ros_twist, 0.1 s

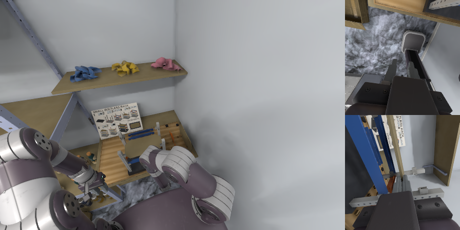R 453 -47 228, 100 1 -2, 2 1 100, 5. L 298 278 272, -16 -6 -98, 0 -100 6, 31. Base. Camera 21 -25 987, 68 -23 -69, -32 -95 0

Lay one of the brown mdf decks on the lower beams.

right_twist: {linear: {x: -0.026, y: 0.008, z: -0.078}, angular: {x: -0.02, y: 0.01, z: -0.12}}
right_gripper: {position: 0.000}
left_twist: {linear: {x: 0.000, y: 0.000, z: 0.000}, angular: {x: 0.00, y: 0.00, z: 0.00}}
left_gripper: {position: 0.031}
cmd_vel: {linear: {x: 0.000, y: 0.000}, angular: {z: 0.00}}
